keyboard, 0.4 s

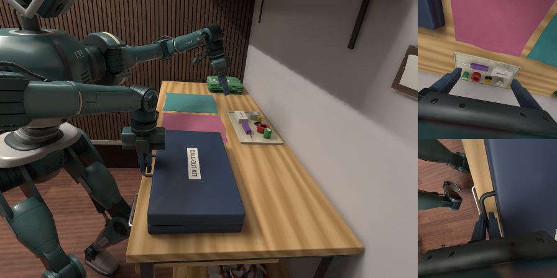R -144 430 599, 1 100 0, 99 -1 11, 8. L 87 294 998, 33 94 3, -10 1 99, 110. Base. Camera 474, 4 47 88, 100 -8 0

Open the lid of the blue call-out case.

R> d28 r84 w3 i1 l11 x7
